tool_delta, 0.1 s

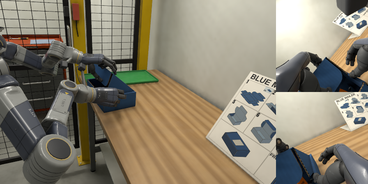R -79 380 814, 23 49 84, 97 -11 -21, 34, tips 19 23 124, 23 72 125, 6 72 125, -9 40 66, -22 40 59. L -124 312 877, 54 82 20, -83 55 0, 60, tips 16 -9 124, 24 -84 126, 7 -84 125, -10 -40 66, -21 -39 60. Base. Camera 1321, 2 40 91, 100 -6 0

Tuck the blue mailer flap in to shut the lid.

R495500504500498500506t483494499i500499500m500500500r500500500l500500499 L500501505504498500499t500499500i500501500m500501500r500500500l500500499 B500500500
